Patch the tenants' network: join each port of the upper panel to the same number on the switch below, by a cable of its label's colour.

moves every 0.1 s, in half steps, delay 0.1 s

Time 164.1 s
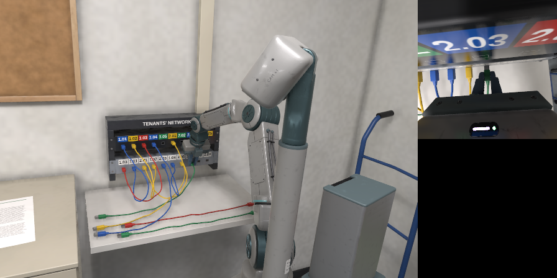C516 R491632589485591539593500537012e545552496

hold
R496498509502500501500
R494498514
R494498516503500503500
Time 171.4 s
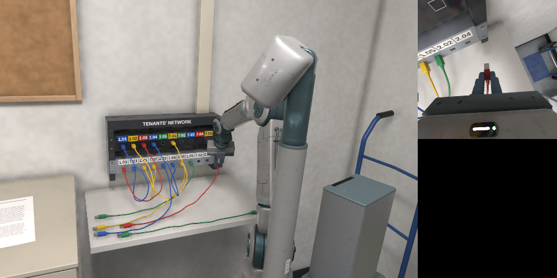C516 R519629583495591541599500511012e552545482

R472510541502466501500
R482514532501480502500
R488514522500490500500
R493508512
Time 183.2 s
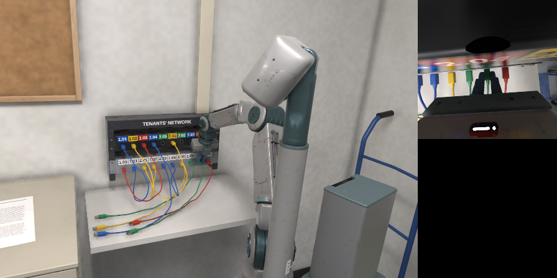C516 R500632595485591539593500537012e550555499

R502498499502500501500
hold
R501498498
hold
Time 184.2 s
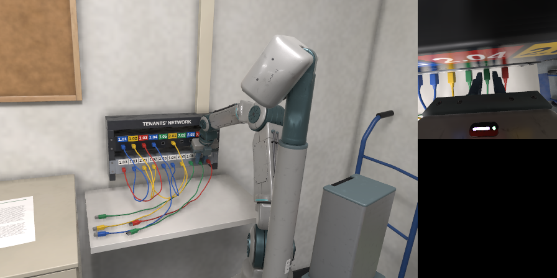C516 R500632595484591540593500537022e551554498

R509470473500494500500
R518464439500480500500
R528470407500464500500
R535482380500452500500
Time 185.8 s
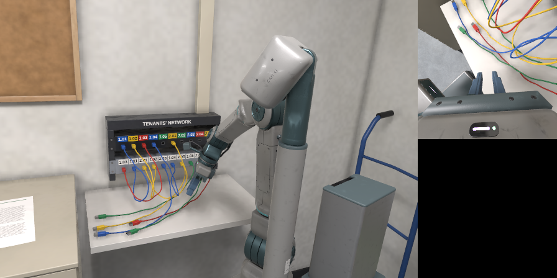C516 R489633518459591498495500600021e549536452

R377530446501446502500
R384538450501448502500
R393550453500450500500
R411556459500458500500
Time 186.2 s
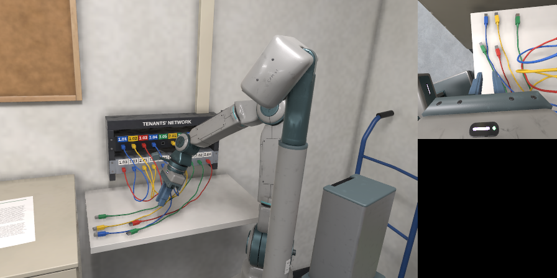C516 R464640507462591482457500590021e553543479

R433556469500466500500
R459546480501480502500
R474534489501492502500
R488518495
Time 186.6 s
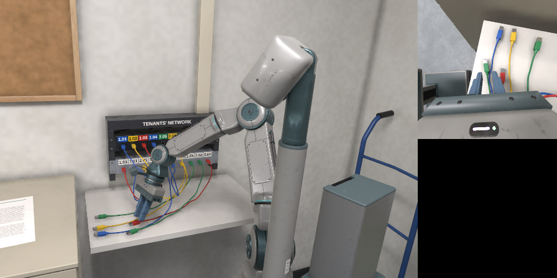C516 R449651500468591473436500577021e541553496

R496504499500500500500
R500500500
hold
hold
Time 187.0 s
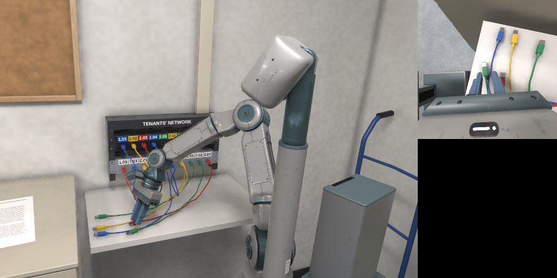C516 R447654500468591473435500576021e539554497

hold
R500512492500498500500
R498526486500494500500
R496530487
R498526492498498501496
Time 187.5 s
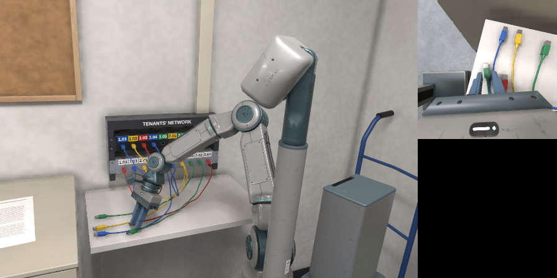C516 R447657498468591472434500575021e538555498

R499514496
R501506498
R509500489
R518500482
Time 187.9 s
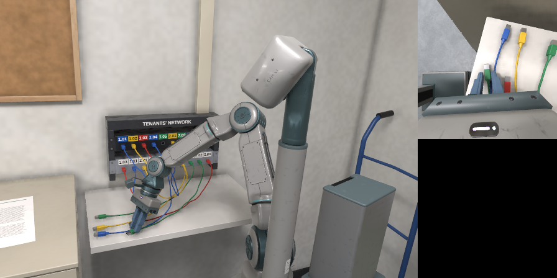C516 R447660497468590471433500575017e537557500

R513506488
R505512495
hold
R500504500500500500482
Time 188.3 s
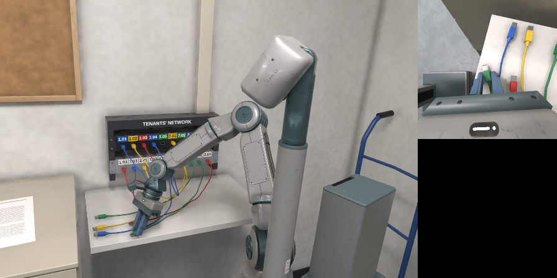C516 R449661495468590472433500575017e538556499

hold
hold
hold
hold
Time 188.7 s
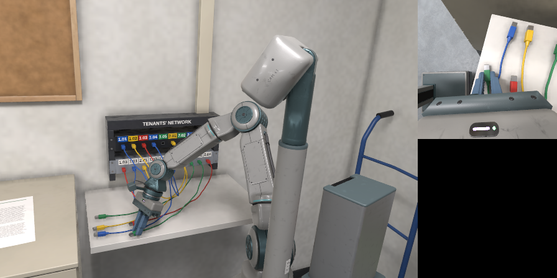C516 R449661495468590472434500575013e538556499

hold
R503482503
R505458509500504500500
R509422516502520499500
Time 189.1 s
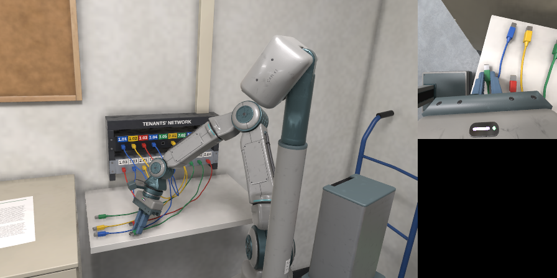C516 R450659495468590472434500575012e538556499

R510396522500538500500
R513376525500554500500
R515372531500560500500
R521376544499562498500
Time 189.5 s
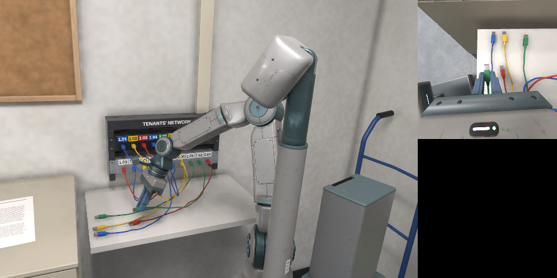C516 R452637500461591483459499591012e546545483

R528388563498564499500
R540412589498564501500
R548436605500564500500
R554456618500564500500
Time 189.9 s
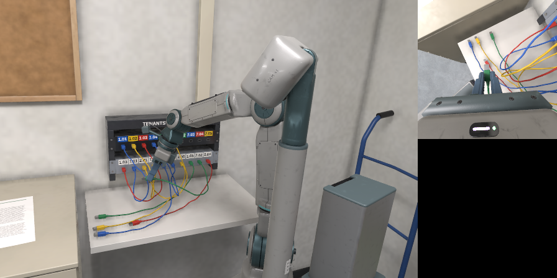C516 R459615515458591501503500600012e547537460

R556468624500564500500
R556472625500564500500
R556472625500564500500
R556472624502564499500
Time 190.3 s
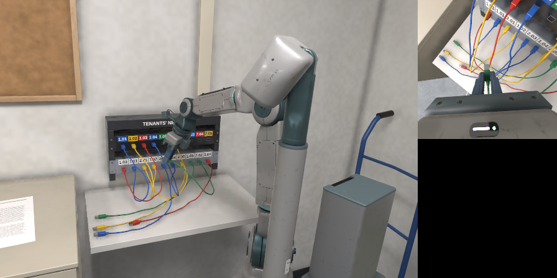C516 R471608540463591520548501588012e548538462

R556474624502564499500
R549480621500562500500e500520566
R541488617500558500500
R525502603502550499500
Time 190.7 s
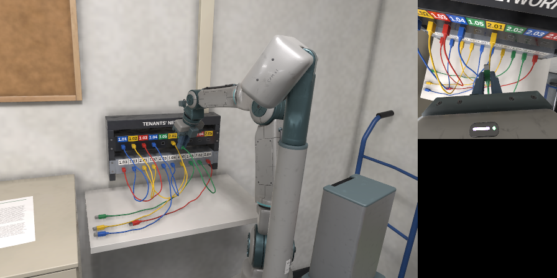C516 R482603565475591534581501559012e549541473

R504514582502538499500
R493518556500524500500
R493518535500512500500
R496510516
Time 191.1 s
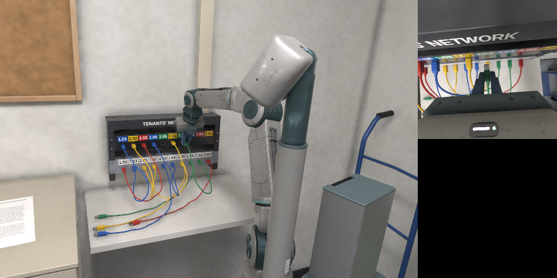C516 R484606581484591539593500537012e545547486

hold
hold
R499500498
hold
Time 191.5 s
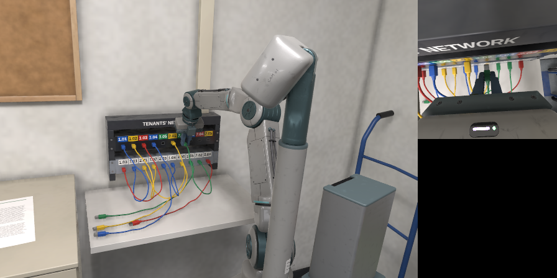C516 R483607582484591539593500537012e544548488

hold
hold
R496500501
R493502504
R493502506
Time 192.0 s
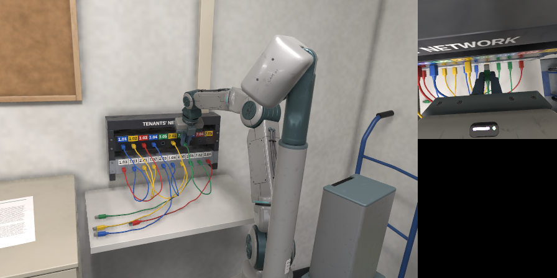C516 R483607582484591539593500537012e544548488

R496500509
R497498511
R495500512
R494500510
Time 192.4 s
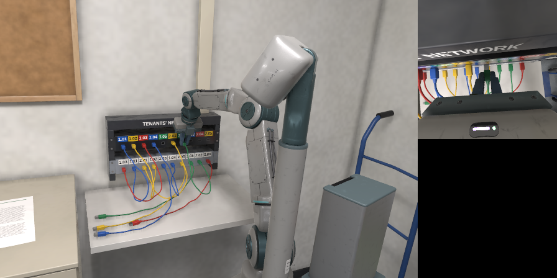C516 R482607584484591539593500537012e543549490

R496500509
hold
hold
hold
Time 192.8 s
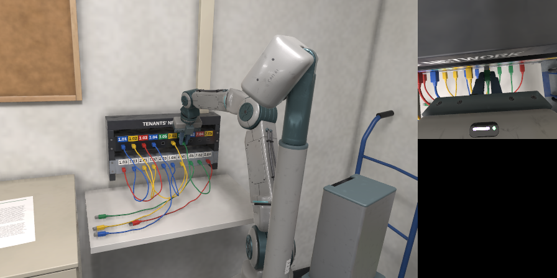C516 R481607585485591539593500537012e542550492

R496500509
R494500516502500501500
R493502519
R492500517
R491502519505500503500
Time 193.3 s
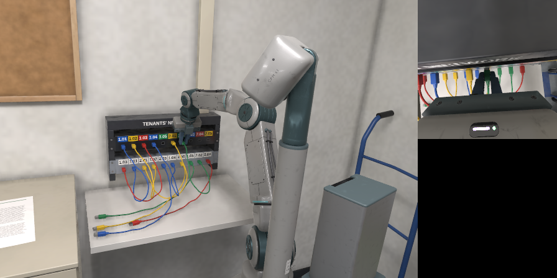C516 R481607586485591539593500537012e541551493

R491502521
R492500517
hold
hold
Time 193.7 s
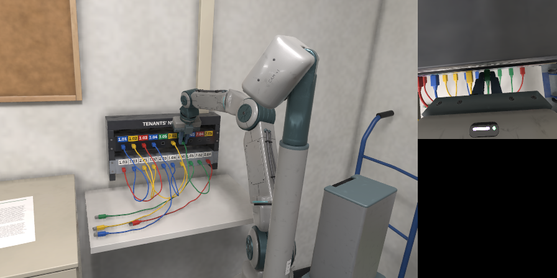C516 R480607587485591539593500537012e541552494

R497500505502500501500
R499500498
hold
R499500498500500500500
hold
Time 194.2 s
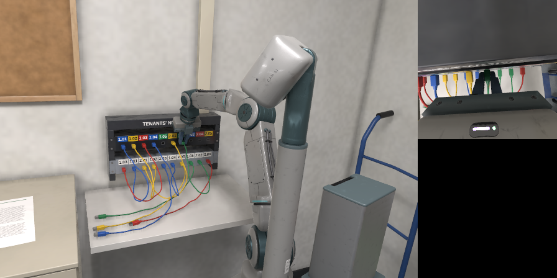C516 R480607587484590540593500537012e541551493

hold
hold
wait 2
R500500500500500500510
R500500500500500500509
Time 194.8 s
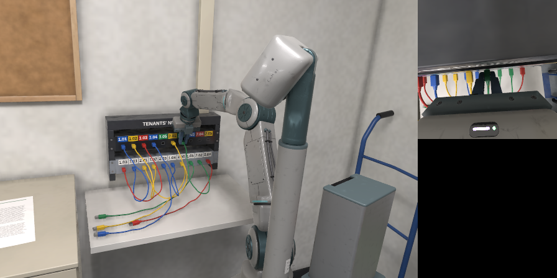C516 R480607587484590540593500537012e541551493

hold
hold
R501498498
R501484487500498500500
R498468471500494500500
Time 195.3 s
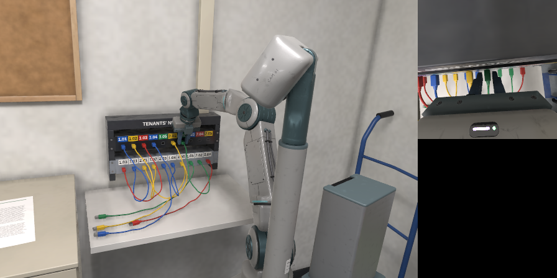C516 R480607587484590540593500537021e541551493

R479462440500484500500
R455470409500472500500
R437484387500462500500e512472447
R429496381500458500500
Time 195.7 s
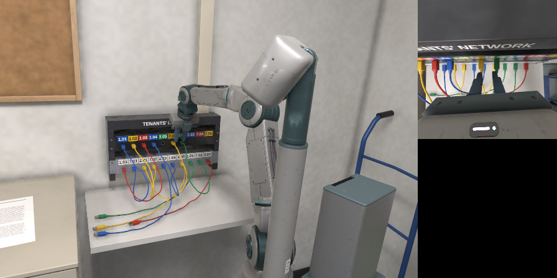C516 R476600575480590538588500547021e543546485

R424502378500456500500
R419504375498456501500
R420504377498456499500
R422504379499456498500
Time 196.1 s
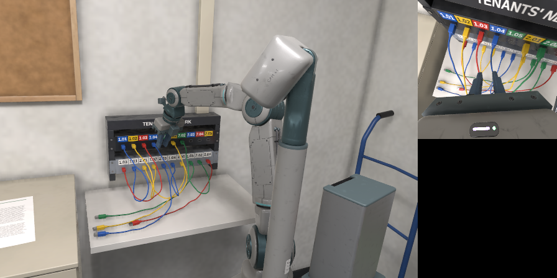C516 R460600550469590530570500571021e543542475

R422504379500456500500
R421506377498456501500
R423512381498456501500e487502504
R426524384500456500500e483506513
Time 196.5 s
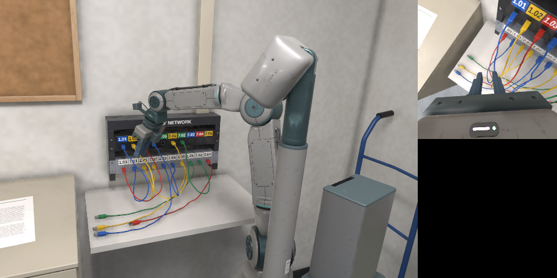C516 R443601525462591519544500590021e541541470

R433552396500458500500e478512525
R444584412498458501500
R460612439498456501500
R473626458498458501500
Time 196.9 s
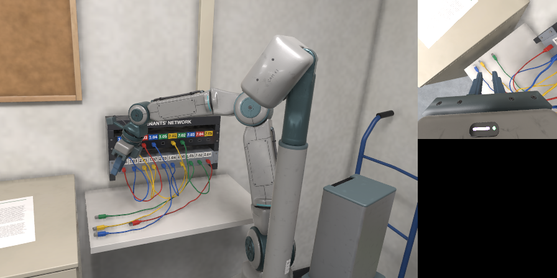C516 R429612503459591507515500599021e536543475

R481632470500460500500
R482626474501462502500
R485608477501466502500
R489586482500476500500
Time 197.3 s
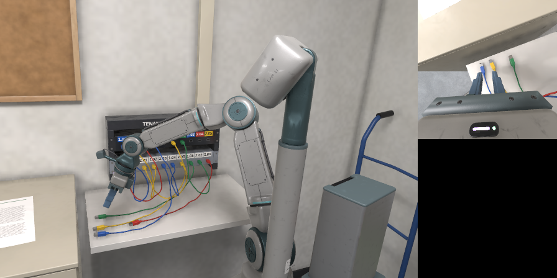C516 R424639496459591494485500599021e528551489

R492560488500486500500
R495538491
R499520496500498500500
hold
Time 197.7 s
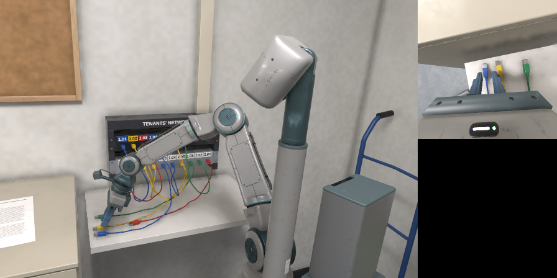C516 R422653493459591489473500596021e523558496

hold
hold
hold
R497518497500498500500
